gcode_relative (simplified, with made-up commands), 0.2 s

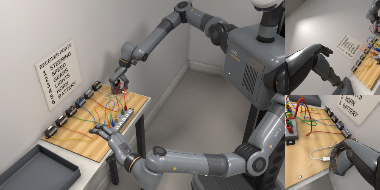R 543 -381 -1, -10 29 -95, 99 -9 -13, 0, tips 17 38 108, 24 51 109, 6 44 74, -13 40 65. L 741 67 151, 54 -68 -50, -3 58 -82, 96, tips 17 13 122, 29 -106 123, 6 -107 125, -18 -107 121. Camera 842 789 929, -26 -74 -62, -93 37 -5

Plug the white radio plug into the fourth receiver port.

T1 M100 (index) -1.0 -1.0 -1.4
T1 M100 (middle) 0.0 0.1 -1.0
T1 M100 (ring) 0.0 0.0 -1.0
